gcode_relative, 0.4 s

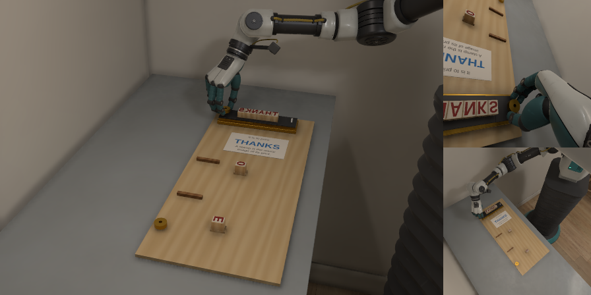R 447 -534 46, 0 0 -100, 87 49 0, 22, tips 15 28 125, 24 65 125, 7 65 125, -10 41 66, -22 39 60. Base. Camera 774 592 654, -23 -82 -53, -96 26 1

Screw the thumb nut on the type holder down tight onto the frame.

G91 G1 X-1.4 Y-0.5 Z0.0 A0.1 B0.1 C-22.4 S3.5
M100 (thumb) 1.5 9.0 -2.8
M100 (index) -0.8 -2.2 -0.8
M100 (middle) -1.0 -3.2 -1.9
M100 (ring) 0.0 -0.1 -3.0
M100 (little) 0.9 1.0 -2.1
